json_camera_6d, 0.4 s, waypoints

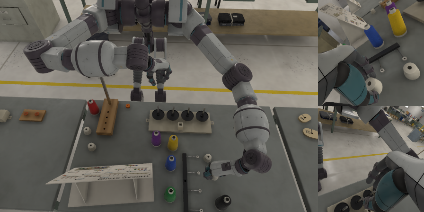R -4 -127 995, 0 57 82, 80 -49 35, 33, tips 21 31 153, 34 85 155, 9 84 155. L 279 341 1006, -1 60 80, 100 -2 3, 30, tips 22 -31 153, 34 -82 154, 9 -81 154. Base. Camera 1850, 0 -58 -81
{"right": {"position": [-0.004, -0.127, 0.995], "rotation": [-0.606, -0.654, 0.453, 0.796, -0.495, 0.350], "gripper": 0.033, "thumb": [0.021, 0.031, 0.153], "index": [0.034, 0.085, 0.155], "middle": [0.009, 0.084, 0.155]}, "left": {"position": [0.279, 0.341, 1.006], "rotation": [-0.034, -0.803, 0.595, 0.999, -0.024, 0.026], "gripper": 0.030, "thumb": [0.022, -0.031, 0.153], "index": [0.034, -0.082, 0.154], "middle": [0.009, -0.081, 0.154]}, "base": [0.000, 0.000, 0.000]}

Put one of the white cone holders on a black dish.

{"right": {"position": [-0.004, -0.127, 0.995], "rotation": [-0.606, -0.654, 0.454, 0.796, -0.495, 0.350], "gripper": 0.033, "thumb": [0.021, 0.031, 0.153], "index": [0.034, 0.084, 0.155], "middle": [0.009, 0.085, 0.155]}, "left": {"position": [0.297, 0.275, 0.944], "rotation": [0.263, -0.779, 0.569, 0.965, 0.212, -0.155], "gripper": 0.016, "thumb": [0.022, -0.040, 0.151], "index": [0.033, -0.078, 0.153], "middle": [0.009, -0.076, 0.153]}, "base": [0.000, 0.000, 0.000]}
